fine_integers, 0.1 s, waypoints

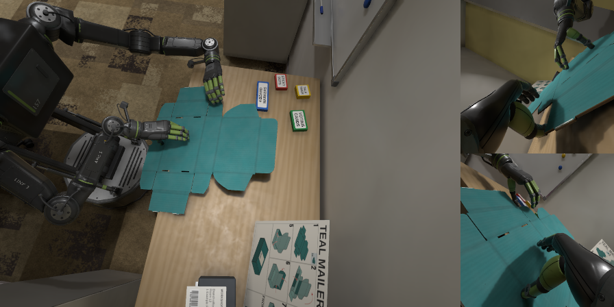R 522 9 821, 42 4 -91, 82 42 40, 96, tips 15 -10 123, 21 103 125, 4 103 125, -12 103 122, -28 102 103. L 648 197 857, 53 -64 -56, 12 71 -69, 61, tips 15 -9 124, 21 -85 125, 4 -84 125, -12 -85 122, -27 -87 109. Base. Camera 792 -352 1689, -5 37 -93, 97 22 4
52229,932,82050,14836,23404,3779,9600,1485,-986,12332,2117,10270,12526,389,10281,12517,-1243,10339,12161,-2815,10245,10317,64822,19720,85715,-1416,23694,-10109,6066,1530,-894,12433,2094,-8473,12507,411,-8447,12527,-1234,-8507,12171,-2731,-8717,10888,0,0,0

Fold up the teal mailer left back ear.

52328,900,81968,14838,23372,3816,9600,1516,-921,12369,2145,10275,12496,393,10160,12586,-1252,10386,12157,-2816,10249,10315,64813,19730,85713,-1425,23707,-10108,6046,1524,-876,12433,2096,-8456,12507,408,-8512,12521,-1236,-8487,12170,-2731,-8720,10886,-70,-6,-1
